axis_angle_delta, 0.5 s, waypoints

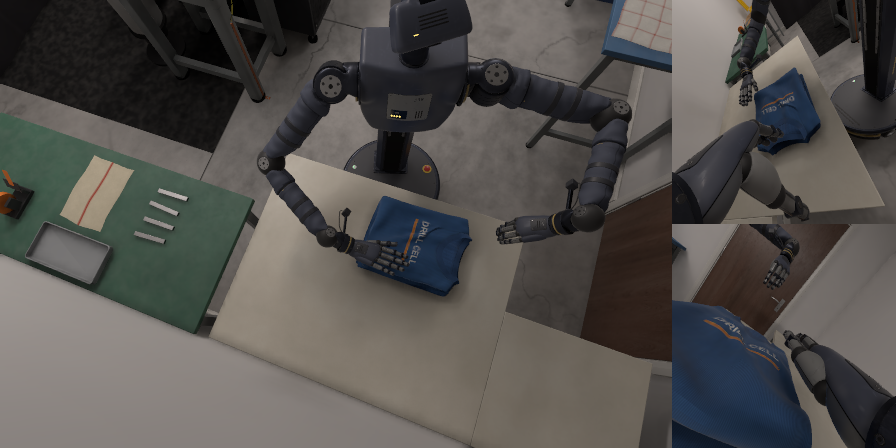R 520 -47 878, 16 52 -84, 24 80 54, 30, tips 55 104 74, 26 144 96, 4 153 102, -17 145 97, -40 123 86. L 447 359 1023, 3 8 -100, 3 100 8, 96, tips 15 12 123, 21 -106 124, 4 -106 125, -13 -107 122, -28 -104 102. Base. Camera 758 -100 2196, -26 -9 -96, -6 100 -8

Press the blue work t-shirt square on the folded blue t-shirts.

right position: 0.0 0.0 -3.1; rotation: 0.79 0.39 -0.47 0.1; gripper: 2.9; thumb: 0.0 0.0 0.0; index: 0.0 0.0 0.0; middle: 0.0 0.0 0.0; ring: 0.0 0.0 0.0; little: 0.0 0.0 0.0
left position: 0.1 0.0 0.0; thumb: 0.0 0.0 0.1; index: 0.0 0.0 0.0; middle: 0.0 0.0 0.0; ring: 0.0 0.0 0.0; little: 0.0 0.1 0.0
base: 0.0 0.0 0.0
